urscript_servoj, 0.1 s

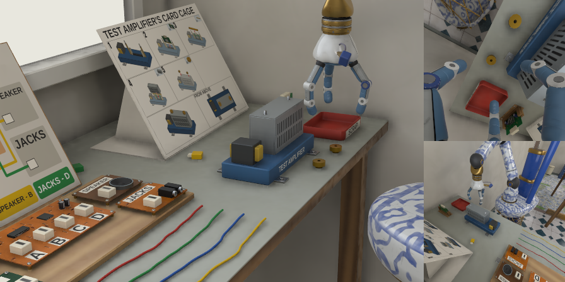R joints 80 27 91 120 -30 64 6, 408 -31 106, 1 0 -100, 94 33 1, 94, tips 0 -56 147, 47 27 147, -47 27 147. Torso joints 408. Camera -462 1105 503, 70 -64 -32, -68 -73 -2
servoj([1.4025, 0.4686, 1.5920, 2.0871, -0.5323, 1.1175, 0.1050])
rq_move(87)
set_thumb([0.000, -0.056, 0.147])
set_index([0.047, 0.027, 0.147])
set_middle([-0.047, 0.027, 0.147])
set_torso([0.408])

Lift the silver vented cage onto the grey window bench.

servoj([1.3826, 0.4475, 1.6271, 2.0009, -0.4852, 1.2067, 0.0992])
rq_move(76)
set_thumb([0.000, -0.058, 0.147])
set_index([0.051, 0.029, 0.147])
set_middle([-0.051, 0.029, 0.147])
